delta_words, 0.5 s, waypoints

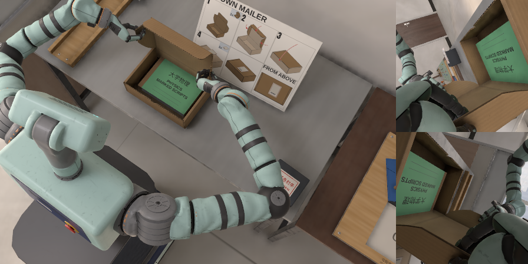R 31 1112 596, 18 50 84, -98 6 17, 0, tips 13 33 102, 17 43 104, 4 43 102. L -199 1111 759, 75 49 44, -46 -8 88, 0, tips 14 -34 102, 18 -44 104, 4 -43 103. Base. Camera 1318, -1 94 34, 100 1 0

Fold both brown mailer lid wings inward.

R left 40 down 21 near 18 tipaway 5 cw 9 tipleft 2t504529483i499480488m500491495 L right 5 down 10 near 35 tipnear 3 ccw 12 tipright 3t502473486i498521487m501509495 B500500500
